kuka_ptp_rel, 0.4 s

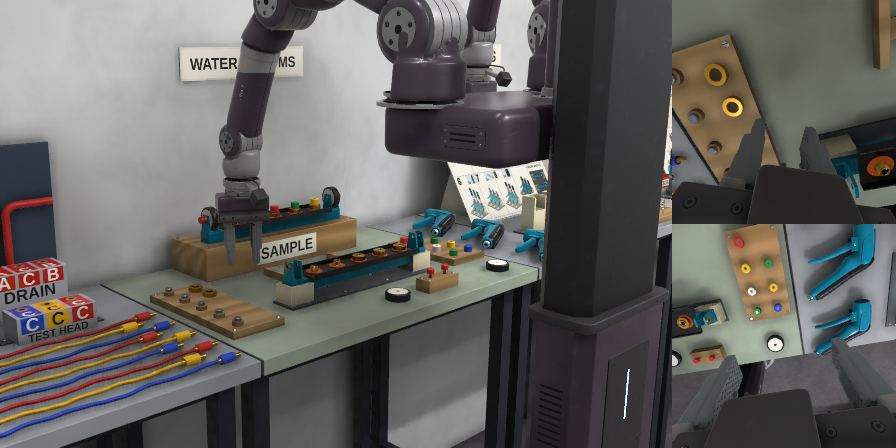R joints 28 31 13 113 0 24 -28, 377 -356 1076, 0 0 -100, 0 -100 0, 94. L joints 4 55 40 66 1 20 -31, 473 216 884, 1 0 -100, -45 -89 0, 38. Torso joints 883. Base. Camera -739 1107 1298, 71 -66 -23, -68 -73 0

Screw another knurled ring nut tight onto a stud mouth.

R: PTP_REL {A1 0.06, A2 0.01, A3 0.00, A4 0.00, A5 0.05, A6 -0.01, A7 -0.11}
L: PTP_REL {A1 6.22, A2 7.90, A3 -4.74, A4 -7.78, A5 -0.41, A6 4.47, A7 16.33}
